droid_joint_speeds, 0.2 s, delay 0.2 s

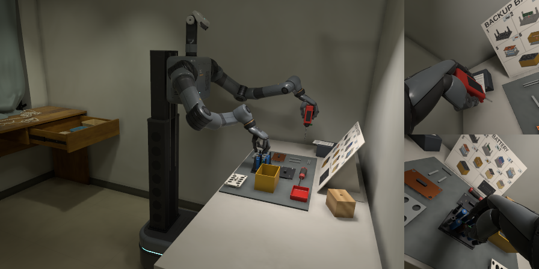R joints 36 47 -75 121 9 -80 91, 470 -60 108, -1 1 -100, 100 -6 -1, 21, tips 17 28 124, 25 65 124, 6 66 125, -13 40 67. L joints 36 41 -26 91 28 -77 40, 694 285 243, 1 2 -100, -99 -16 -2, 36, tips 13 -21 123, 26 -72 125, 6 -74 125, -14 -67 121. Torso joints 691. Base. Camera 654 -1564 613, -31 91 -28, 94 33 3

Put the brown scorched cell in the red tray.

[-0.07, -0.04, -0.05, -0.13, -0.10, 0.11, 0.03, 0.78, 0.000, 0.000, 0.000, 0.000, 0.000, 0.000, 0.000, 0.000, 0.000, 0.000, 0.000, 0.000, 0.00, 0.00, 0.00, 0.00, 0.00, 0.00, 0.00, 0.78, 0.000, 0.000, 0.000, 0.000, 0.000, 0.000, 0.000, 0.000, 0.000, 0.000, 0.000, 0.000, 0.000, 0.000, 0.000, 0.00]
